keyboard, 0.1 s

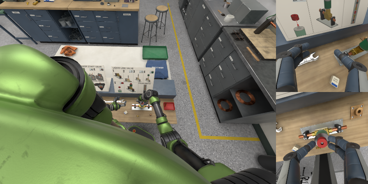R 44 886 325, 1 100 0, 99 -1 -16, 32, tips 0 -25 145, 12 24 146, -12 24 147. L -165 886 353, 38 58 72, 89 0 -46, 65, tips 0 42 145, 12 -41 147, -12 -40 146. Base. Head 29 63. Camera 1818, 0 89 45, 100 0 0

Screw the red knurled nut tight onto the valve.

R> s1 q12
